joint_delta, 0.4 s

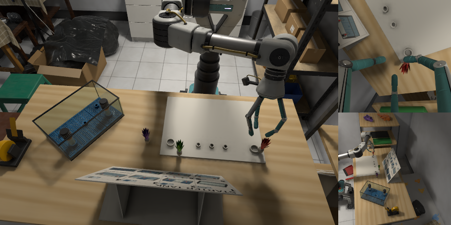R joints 110 2 -88 72 -100 88 127, 641 163 147, 36 1 -93, -51 84 -19, 48, tips 0 -30 199, 26 15 200, -26 15 199. Torso joints 238. Base. Camera 1099 -83 795, -61 -10 -79, -14 99 -2

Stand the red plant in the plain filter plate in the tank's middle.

R494422505387508507498501t500500500i500500500m501500500 B500500500
